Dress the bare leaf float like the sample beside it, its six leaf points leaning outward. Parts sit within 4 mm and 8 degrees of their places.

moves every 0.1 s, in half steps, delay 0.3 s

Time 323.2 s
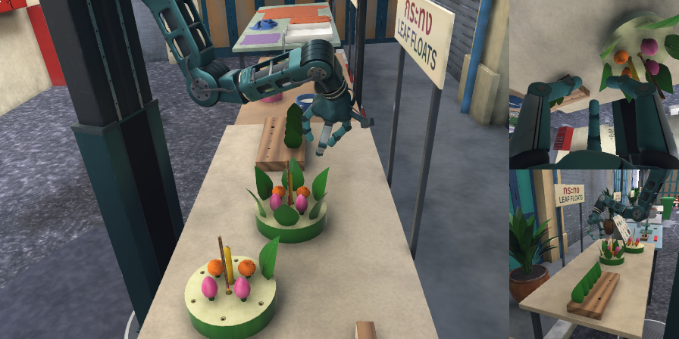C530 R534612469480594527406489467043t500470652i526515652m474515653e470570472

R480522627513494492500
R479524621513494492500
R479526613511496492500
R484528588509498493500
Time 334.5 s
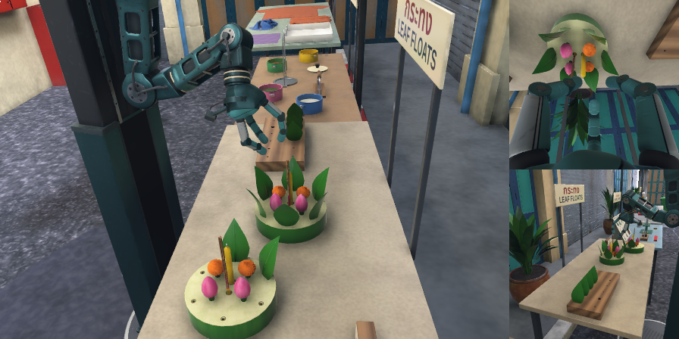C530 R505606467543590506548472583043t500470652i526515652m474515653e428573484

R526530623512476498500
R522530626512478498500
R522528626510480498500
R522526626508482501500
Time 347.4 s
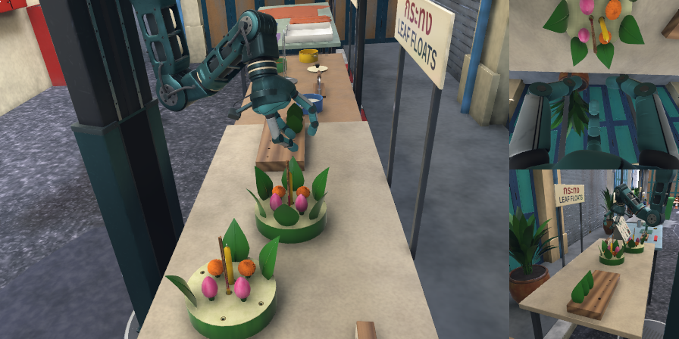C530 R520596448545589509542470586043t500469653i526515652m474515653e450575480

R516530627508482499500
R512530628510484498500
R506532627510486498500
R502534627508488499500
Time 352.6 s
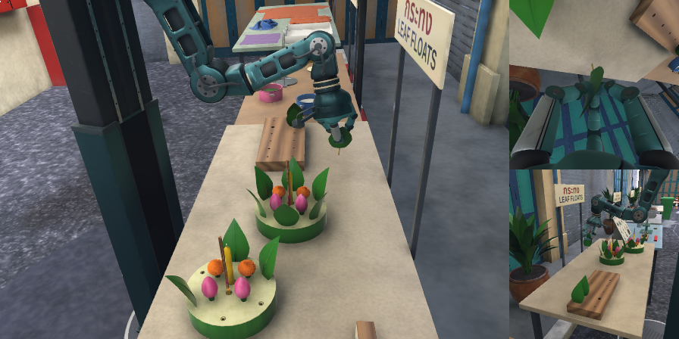C530 R549611470529587540513455588005t500487652i509505651m492505651e473570475

R468494374496500499500i497493497m503493497
R460494375i498493497m503493497
R453494380496500501500t500511494i498493497m502493497
R449496381494498499500i498493497m502493497
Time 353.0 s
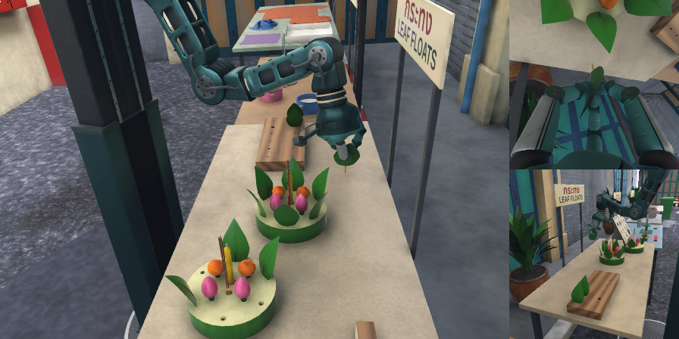C530 R547609446530587540513455588005t500487652i509505651m492505651e475568468

R441498384494498501500i498493498m502493497
R435498385494498501500i498493498m503493498
R430500390494498501500i498493498m503493498
R424504395494498501500i497493498m503493498
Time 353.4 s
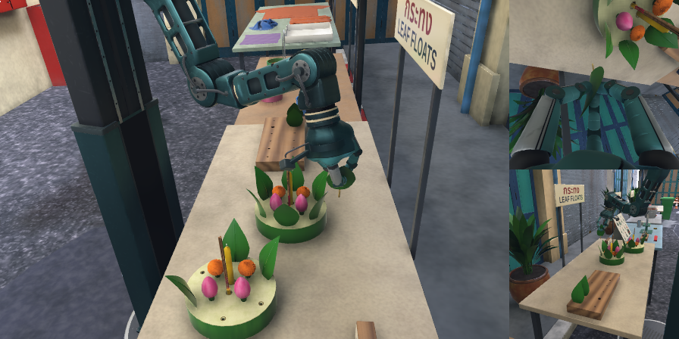C530 R537608419530588538512457590005t500487652i509505651m492505651e474565456

R419506397494498501500i498493497m503493497
R412508403494498501500i498493497m503493497
R405512412494498499500i498493497m503493497
R398518421494498499500i498493498m502493497
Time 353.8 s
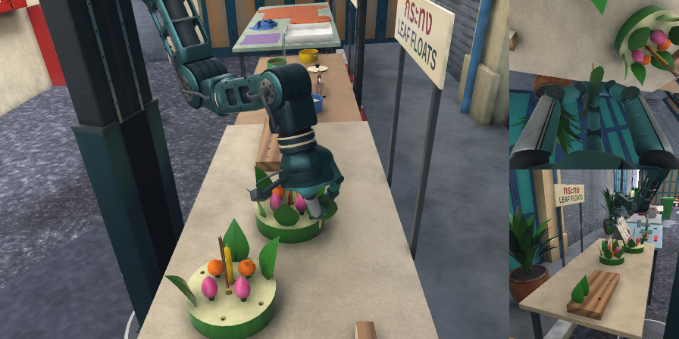C530 R523608395529589535510460591005t500487652i509505651m492505651e471561445

R392524432493502497500i498493498m502493497
R388530443495504497500i498493498m502493497
R392538458495504497500i498493498m502493498
R402544471495504495500i498493498m502493498
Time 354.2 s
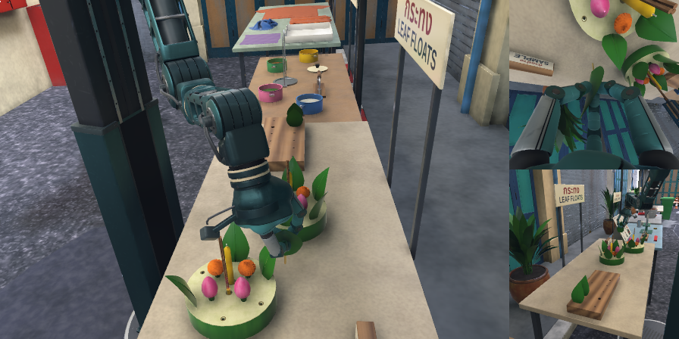C530 R503611376529590533509464593005t500487652i509505651m492505651e464558435

R431546487495504497500i498493498m502493498
R461536494496504499500i498493497m503493497
R484522501i498493497m503493497
Ri498493497m503493497
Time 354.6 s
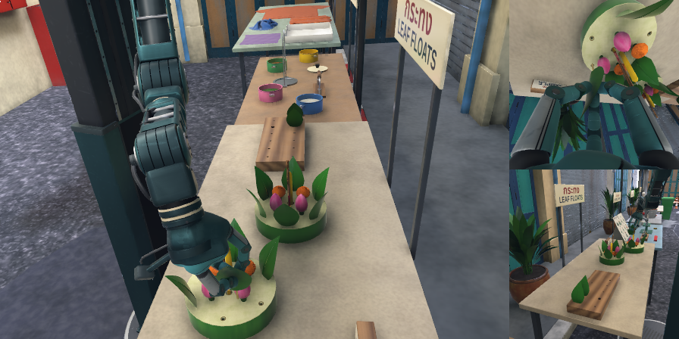C530 R478620365534590529510466594005t500487652i509505651m491505651e451557430

Ri498493498m502493497
Ri498493498m502493497
R500500498i498493498m502493497
R499504496500502500500i498493498m502493498
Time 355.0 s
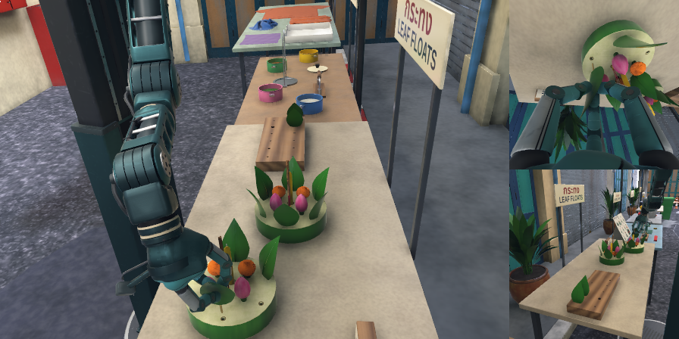C530 R475624365534590527511467594005t500487652i509505651m492505651e450557431

R499510496502502502500i498493498m502493498
R500514498502502502500i498493498m502493498
R502516500i498493497m503493497
R500518500i498493497m503493497
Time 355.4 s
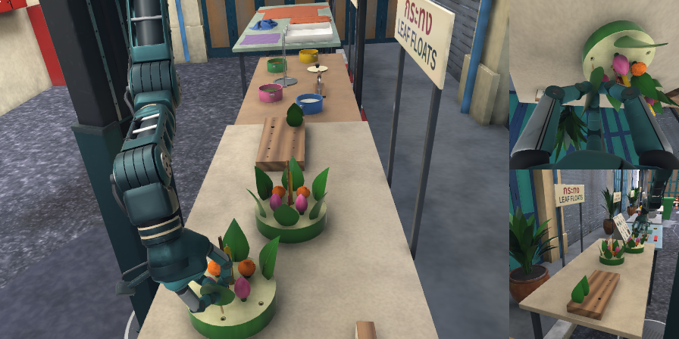C530 R475624364534590527512468594005t500487652i509505651m492505651e450557430

R500520502i498493497m503493497
R500522502i498493498m503493497
R500524502i498493498m502493497
R500522502i498493498m502493497
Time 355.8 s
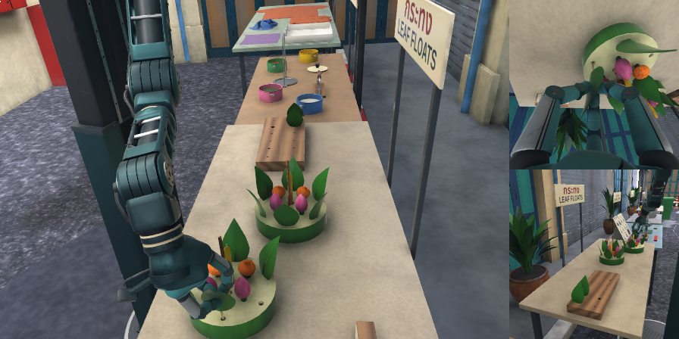C530 R475629364534590528513467593005t500487652i509505651m492505651e451555429

R500518500i498493498m502493498
R500512500i498493498m502493498
Ri498493498m502493498
Ri498493498m503493498
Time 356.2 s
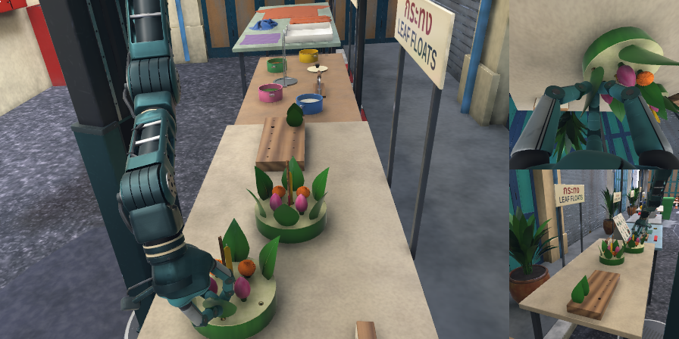C530 R475633365534590528513467593005t500487652i509505651m492505651e451555428

Ri498493498m503493498
Rt500508496i498495498m502495498
Rt500503499i499498499m501498499
R500500498t500499500i501500500m499500500
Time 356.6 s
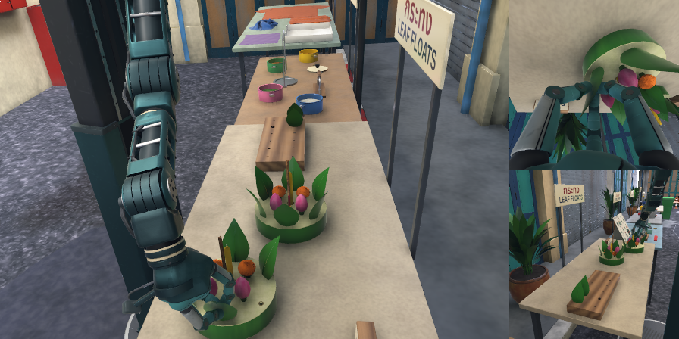C530 R475634365534590527513467593005t500487652i509505651m492505651e451554427

Rt500499500i501501500m499501500
Rt500499499i502501500m498501500
Rt500498499i503502500m497502500
Rt500495499i506504500m493504500
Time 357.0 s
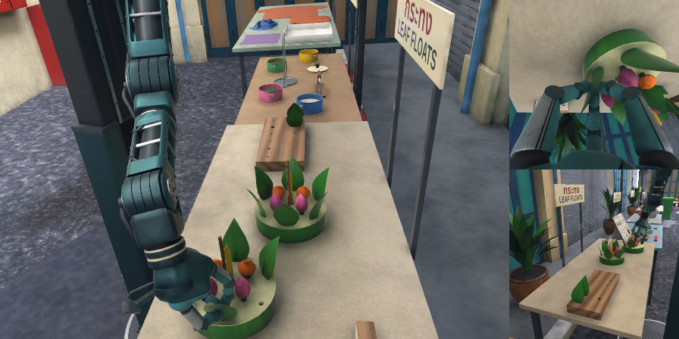C530 R475634365534590527513467593007t500485653i510506651m491505652e451554427

Rt500489500i512507501m488507501
Rt500487501i514508501m486508501
hold
Rt500495500
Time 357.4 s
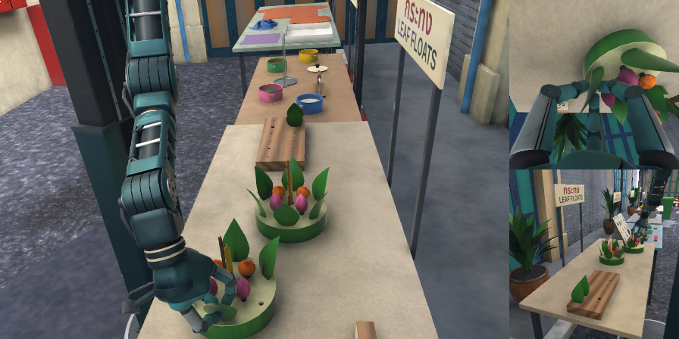C530 R475634364534590527513467593016t500482652i514508651m487508651e451554427

hold
R500496500
R493482495
R486468488
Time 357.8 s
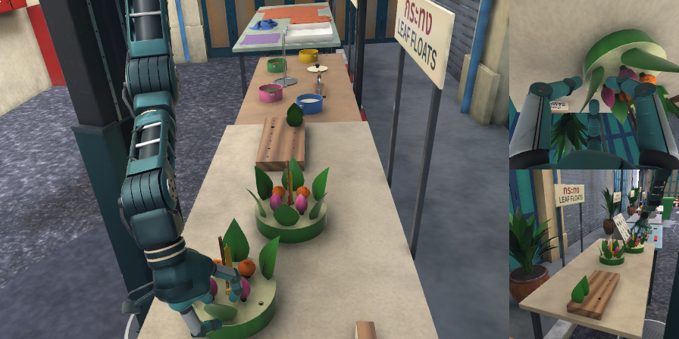C530 R475634364534590527513467593043t500470653i526515652m475515652e451554427

R481454481
R480446479
R485446480
R494448487500498502500
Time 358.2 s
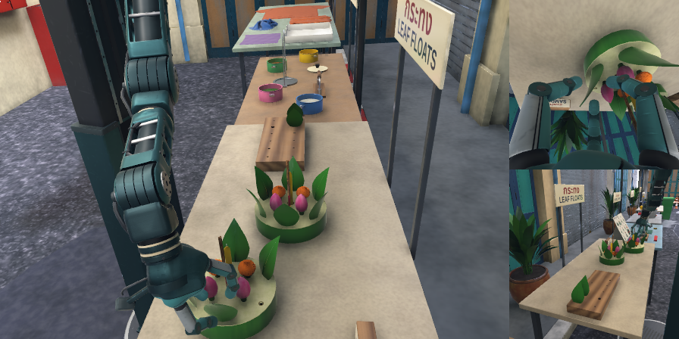C530 R473630363534590527513467593044t500470652i526515652m474515652e450554427

R522446499501492504500
R555442514499486506500
R579442538501484508500
R589444563503482508500
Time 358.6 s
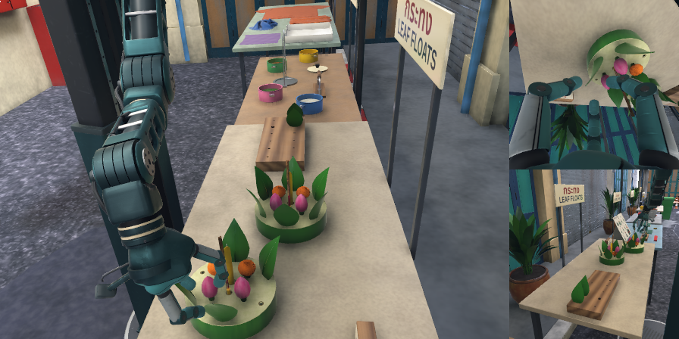C530 R471618359533590527512467594044t500470652i526515652m474515652e449553425

R586452583503480508500
R576464597505480507500
R564476609507482507500
R555484615507482507500
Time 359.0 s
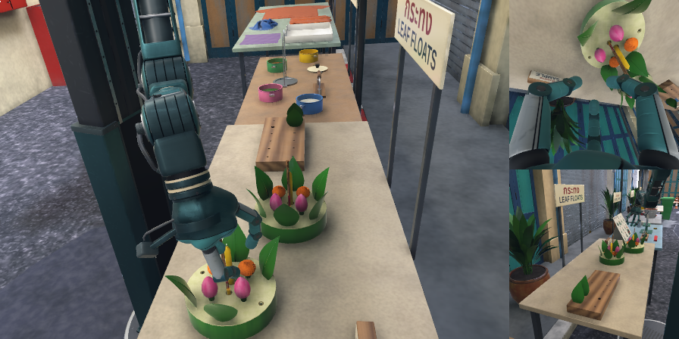C530 R487606369524592531502467594044t500470652i526515652m474515652e457556430

R547490620507482505500
R544492623507482505500
R538494626507484503500
R536496626507484503500
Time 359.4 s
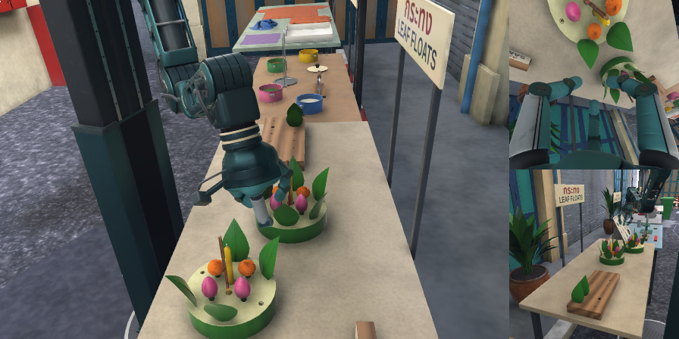C530 R501601396513592537490464593044t500470652i526515652m474515652e463564446

R532496626504484501500
R528496627504484501500
R526496627504484499500
R524496628504484497500
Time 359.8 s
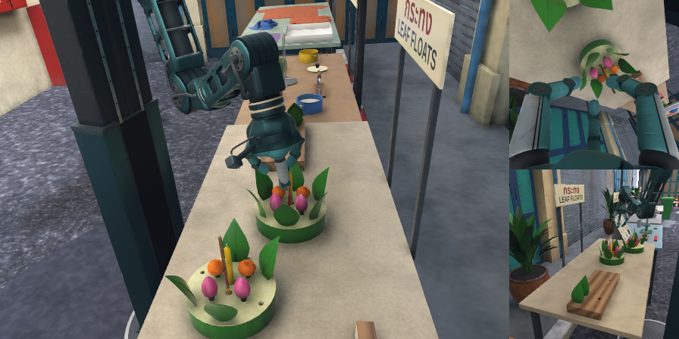C530 R508600423507591541480461590044t500470652i526515652m474515652e463570461

R522496628504484497500
R520496628504484497500
R520498628503484495500
R518500629503484493500
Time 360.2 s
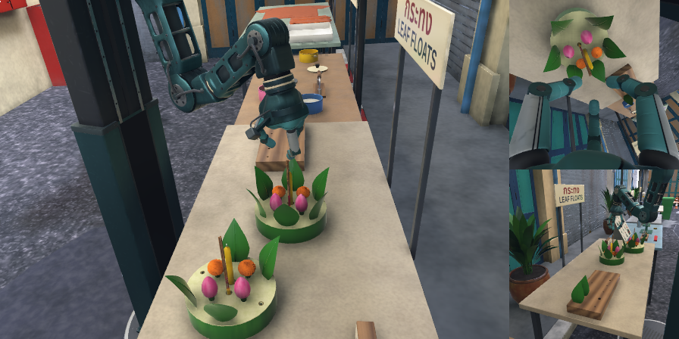C530 R512599447503591542471460587044t500470652i526515652m474515652e460573470

R518502629503484491500
R520504628505482491500
R522510628505482491500
R524514628505482491500
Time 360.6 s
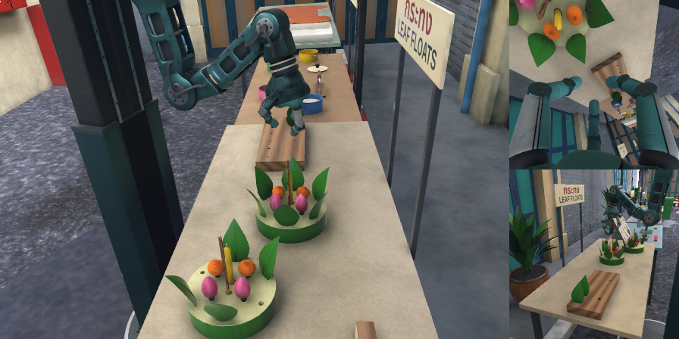C530 R515598474500590543460461583044t500470652i526515652m474515652e455574479

R526518627505482491500
R526522627507482491500
R524526628507484491500
R524528626505484491500
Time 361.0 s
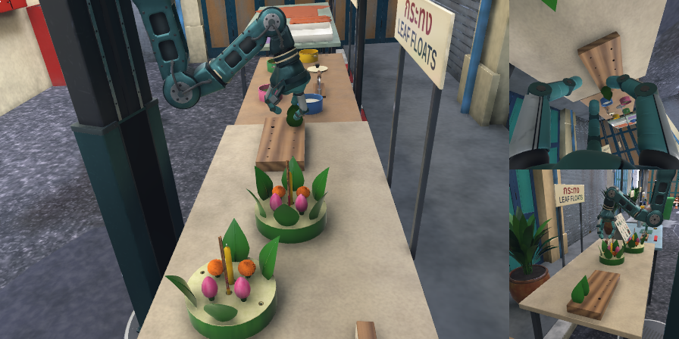C530 R519600501500590545447462576044t500470652i526515652m474515652e453575483

R522530626503484491500
R520532626503484491500
R518532629502484489500
R516532627500484488500
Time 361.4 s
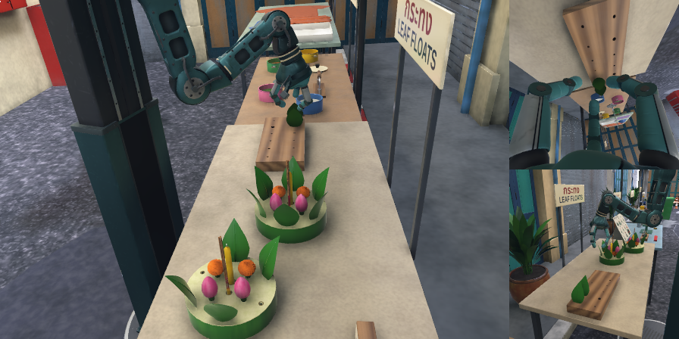C530 R523606528499588547436464567044t500470652i526515652m474515652e456574487

R514534627500486486500
R512536626500488486500
R512542612500490486500
R511546591498494488500
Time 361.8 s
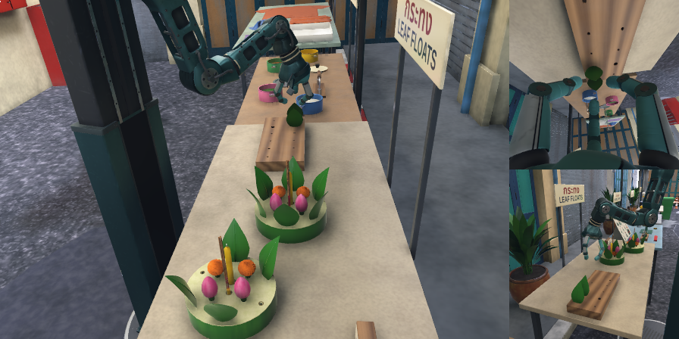C530 R526612555500589546426469559044t500470652i526515652m474515652e463572496

R507540560499496492500
R505528532
R504516512
hold
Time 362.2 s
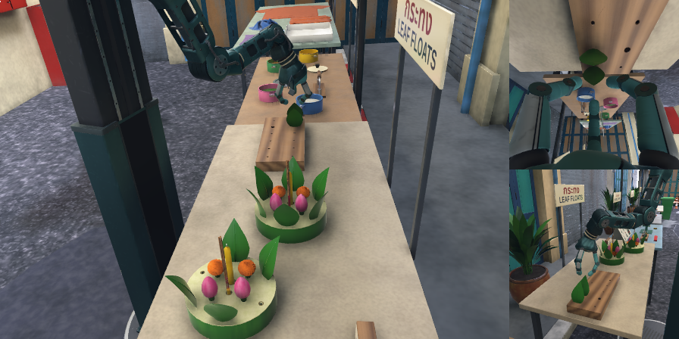C530 R528621577505589545420476555044t500470652i526515652m474515652e467568509

hold
hold
R502522512t500502500i498499500m502499500
R504544526t500505500i496498500m504498500
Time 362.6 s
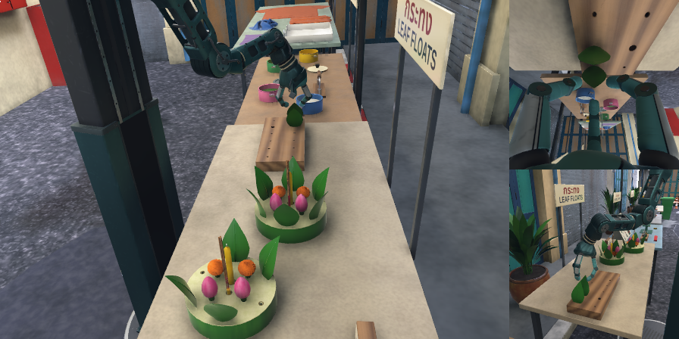C530 R528624579505589546419477554044t500470652i526515652m474515652e469566512

R505550530
R504546528t500505500i496498500m504498500
R503538522t500504500i496498500m504498500
R501526516t500504500i496498500m504498500
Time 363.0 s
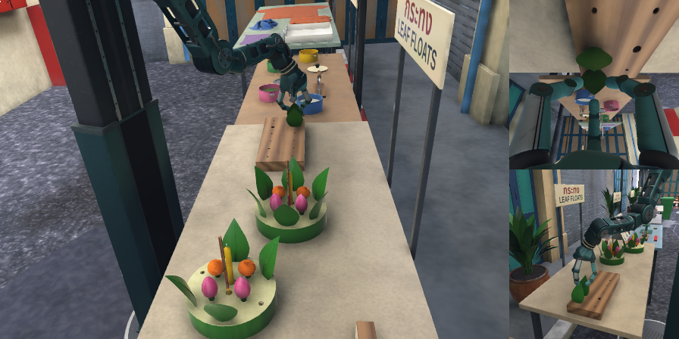C530 R529630582505589546419477554038t500473652i524514652m476514652e470565514

R501514508t500504500i496498500m504498500
R500504502t500504500i496498500m504497500
Rt500504500i496498500m504497500
Rt500504500i496498500m504497500
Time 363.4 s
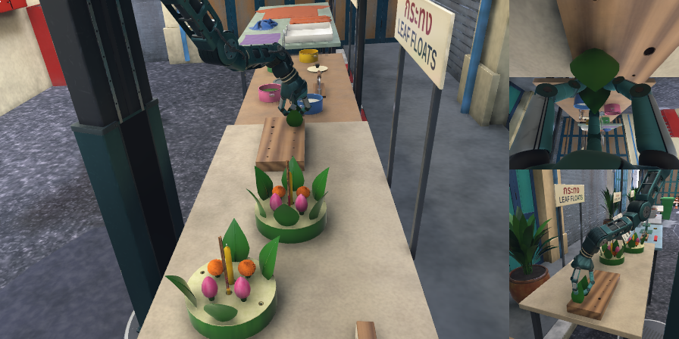C530 R529638587505589546419477554027t500479652i519511652m481511652e474560521

Rt500504500i496498500m505497500
Rt500504500i496498500m505497500
Rt500504500i496498500m505497500
Rt500504500i496498500m505497500
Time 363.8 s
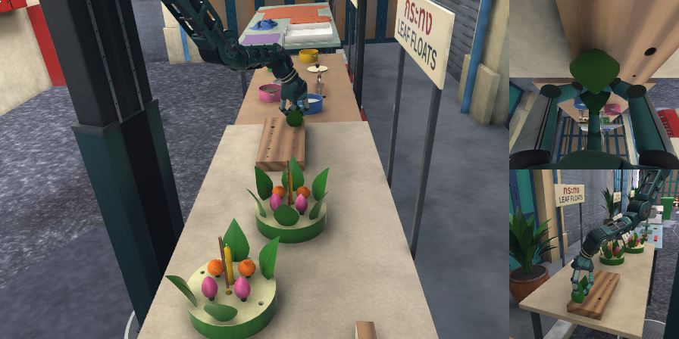C530 R529637587505589546419477554018t500483652i516509652m485509653e474560521

Rt500499500i498499500m501500499
Rt500503499i496498498m506497497
R500498500t500506497i492496495m510494494
R500482500t500509496i490494494m513493493
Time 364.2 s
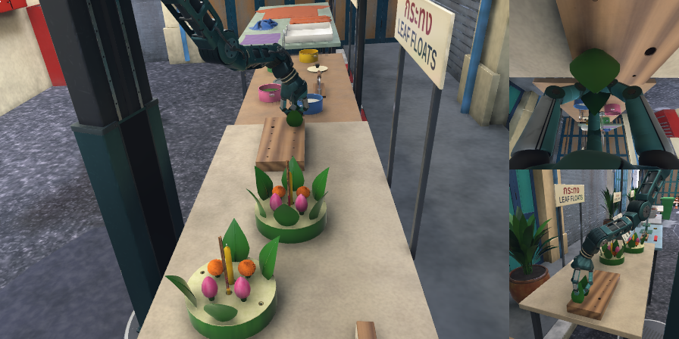C530 R529637587506589546419477554011t500487653i513507653m489507654e474560521

R500464500
R502454498500502500500m513493493
R507454491502504500500i493496496m512493493
R526460474502510500500t500505497
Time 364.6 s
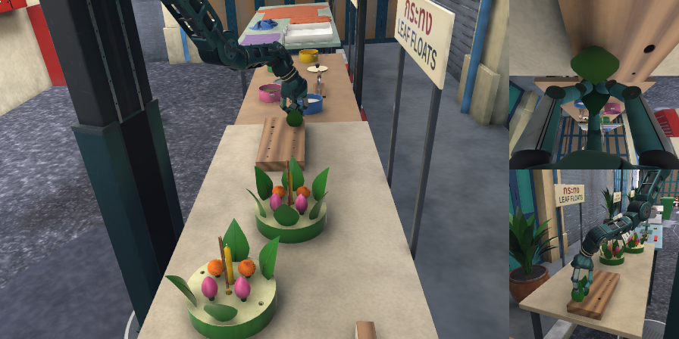C530 R529635587506589546419477554007t500489652i510506651m489506653e473561520

R547468452502518500500
R563472427502526498500
R573472409501528496500
R572474395499530492500
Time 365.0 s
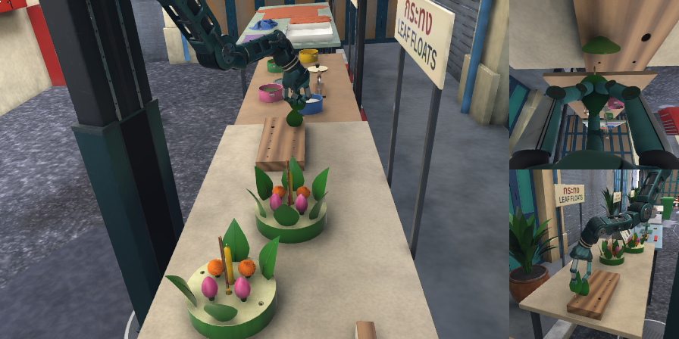C530 R533626583508588546422477558006t500489651i510506651m489506653e472563517

R563478389496530490500
R555478386494530489500i493497497m512492493
R548480383494528487500i493498497
R542480380494528487500i493498497
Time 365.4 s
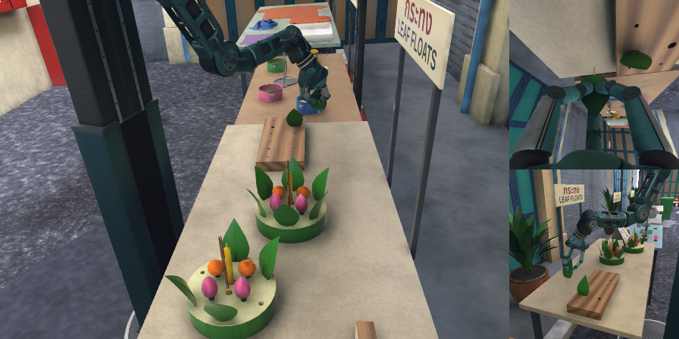C530 R549620563521588543435479573006t500489651i510506651m489506653e475565510

R533480377494528487500i493498497
R525482377494528487500i493498497
R518482374496528486500i493498497
R510482373498530486500i493498496m512492492
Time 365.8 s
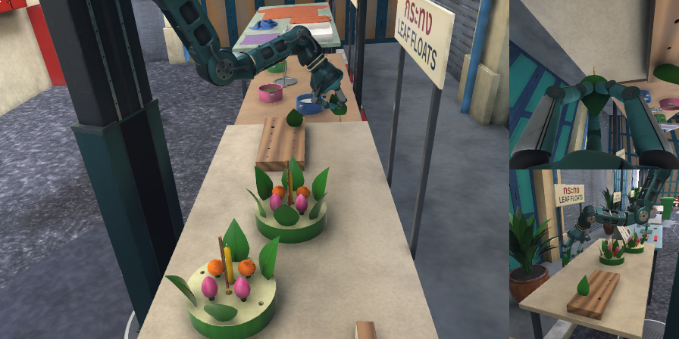C530 R559616538537586534450487586006t500489651i509505651m489506653e473568501

R504482372498530488500t499504498i493499496m512492492
R496482373498528490500t499504498i493499496m512492492
R488482374500528490500t499504498i493499497m512492493
R480486374501530492500t499504498i493499497m512492493
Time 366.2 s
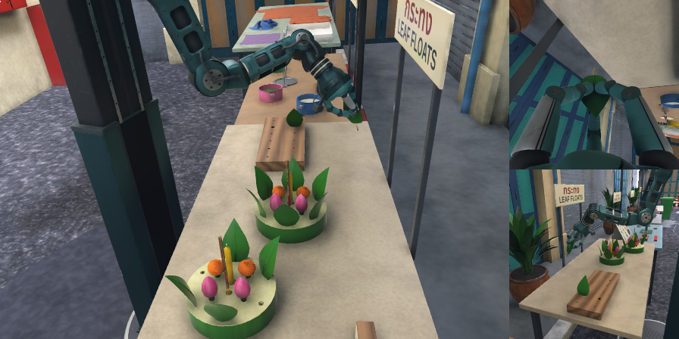C530 R563612511551583523469493595006t500489651i509505651m489506652e468571492

R472486375503532493500t499504498i493499497m512492492
R462484378503532493500t499504498i493499497m512492492
R455484380501532496500t499504498i493499497m512492492
R445486383502532498500t499504498i493499498m512492493
